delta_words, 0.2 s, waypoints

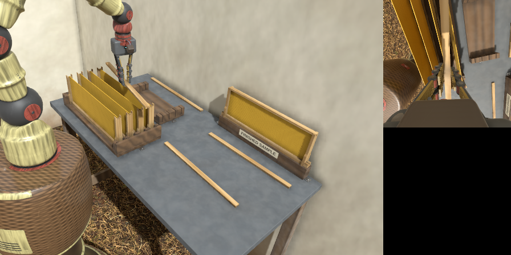R -233 638 1233, 1 100 -1, 85 0 53, 18. Base. Camera 895, 5 58 82, 100 -8 0

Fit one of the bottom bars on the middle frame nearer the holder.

R left 50 away 40 ccw 7 close 9 B500500500
